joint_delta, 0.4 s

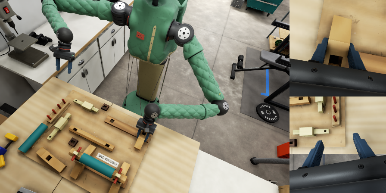R joints 80 80 -74 137 -113 72 50, 626 -354 235, 56 10 -82, 17 -99 0, 66. L joints 45 52 -50 121 -136 88 54, 747 260 65, 48 1 -88, -1 -100 -1, 42. Torso joints 863. Base. Camera 1084 326 1018, -54 -15 -83, -41 91 10

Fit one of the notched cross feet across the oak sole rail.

L498499499499498498500490 B500500500
